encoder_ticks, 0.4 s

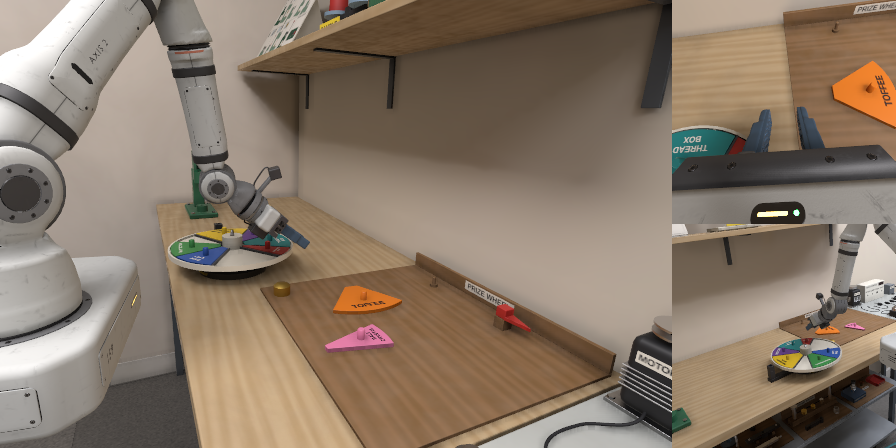R joints -49 34 133 -131 43 -12, 482 310 101, 78 11 -62, 14 -99 -1, 30. Torso joints 512. Camera 315 -546 374, 27 93 -26, 96 -27 3
1491,2440,3556,560,2534,1913,30,512

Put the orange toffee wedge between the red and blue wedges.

1640,2456,3580,481,2555,1960,30,512
